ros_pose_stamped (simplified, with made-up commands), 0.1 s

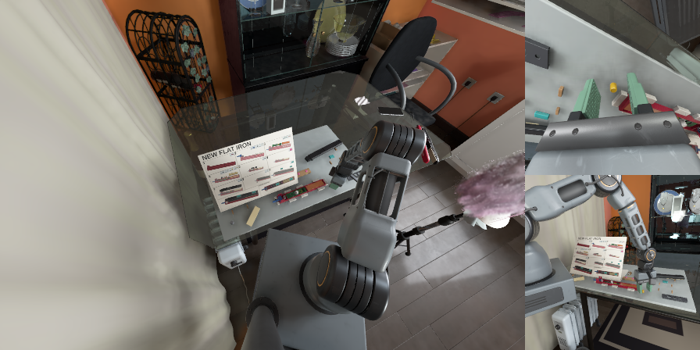R 519 -86 40, -1 0 -100, -95 31 1, 43. Base. Head 12 58. Camera 8 181 828, 52 11 -85, 21 -98 0
pose: {position: {x: 0.5194, y: -0.0858, z: 0.0398}, orientation: {x: 0.585, y: -0.811, z: -0.001, w: 0.004}}
gripper: {position: 0.0426}
base: {forward: 0.0000, left: 0.0000, turn_left: 0.000}
head: {pan: 0.208, tilt: 1.013}

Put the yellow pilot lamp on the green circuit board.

pose: {position: {x: 0.5193, y: -0.0859, z: 0.0337}, orientation: {x: 0.585, y: -0.811, z: 0.000, w: 0.003}}
gripper: {position: 0.0245}
base: {forward: -0.0002, left: 0.0000, turn_left: 0.000}
